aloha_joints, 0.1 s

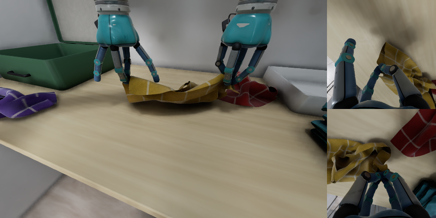R joints 94 49 -90 104 -83 74 22, 448 -151 900, 1 0 -100, -65 -76 0, 0, tips 0 -3 120, 5 0 123, 0 6 123, -9 0 123. L joints 91 42 -84 99 -87 79 76, 449 107 900, 1 0 -100, 100 1 1, 0, tips 0 1 122, 76 0 122, 0 -7 123, -75 0 122. Torso joints 404. Base. Head 2 36. Camera 165 3 1011, 81 3 -59, 4 -100 0
[1.581, 0.726, -1.458, 1.734, -1.510, 1.386, 1.320, 0.00, 0.000, 0.001, 0.122, 0.076, 0.000, 0.122, 0.000, -0.007, 0.123, -0.075, 0.000, 0.122, 1.643, 0.859, -1.579, 1.810, -1.453, 1.289, 0.381, 0.00, 0.000, -0.003, 0.120, 0.005, 0.000, 0.123, 0.000, 0.006, 0.123, -0.009, 0.000, 0.123, 0.404, 0.000, 0.000, 0.000, 0.036, 0.628]

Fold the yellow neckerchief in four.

[1.589, 0.736, -1.453, 1.746, -1.509, 1.391, 1.326, 0.00, 0.000, -0.026, 0.100, 0.075, 0.000, 0.122, 0.000, 0.029, 0.088, -0.075, 0.000, 0.122, 1.653, 0.864, -1.574, 1.819, -1.451, 1.293, 0.398, 0.00, 0.000, 0.018, 0.103, -0.032, 0.000, 0.087, 0.000, -0.030, 0.088, 0.027, 0.000, 0.089, 0.404, 0.000, 0.000, 0.000, 0.035, 0.627]
